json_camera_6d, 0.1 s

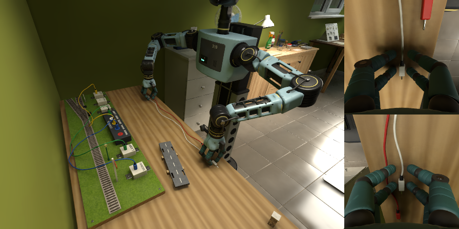R -154 -120 1250, -2 84 55, -88 24 -40, 18, tips 19 -17 131, 19 17 131, -19 17 131, -19 -17 131. L 168 190 793, -3 83 55, 86 -26 43, 18, tips 19 17 131, 19 -17 131, -19 -17 131, -19 17 131. Base. Camera 605, 3 -84 -55
{"right": {"position": [-0.154, -0.120, 1.250], "rotation": [0.468, 0.494, -0.733, -0.883, 0.239, -0.404], "gripper": 0.018, "thumb": [0.019, -0.017, 0.131], "index": [0.019, 0.017, 0.131], "middle": [-0.019, 0.017, 0.131], "ring": [-0.019, -0.017, 0.131]}, "left": {"position": [0.168, 0.190, 0.793], "rotation": [-0.502, -0.489, 0.713, 0.864, -0.257, 0.433], "gripper": 0.018, "thumb": [0.019, 0.017, 0.131], "index": [0.019, -0.017, 0.131], "middle": [-0.019, -0.017, 0.131], "ring": [-0.019, 0.017, 0.131]}, "base": [0.000, 0.000, 0.000]}

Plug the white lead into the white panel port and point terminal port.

{"right": {"position": [-0.155, -0.118, 1.252], "rotation": [0.469, 0.494, -0.733, -0.883, 0.238, -0.405], "gripper": 0.018, "thumb": [0.019, -0.017, 0.131], "index": [0.019, 0.017, 0.131], "middle": [-0.019, 0.017, 0.132], "ring": [-0.019, -0.017, 0.131]}, "left": {"position": [0.168, 0.192, 0.794], "rotation": [-0.502, -0.488, 0.714, 0.864, -0.256, 0.433], "gripper": 0.018, "thumb": [0.019, 0.017, 0.131], "index": [0.019, -0.017, 0.131], "middle": [-0.019, -0.017, 0.131], "ring": [-0.019, 0.018, 0.132]}, "base": [0.000, 0.000, 0.000]}
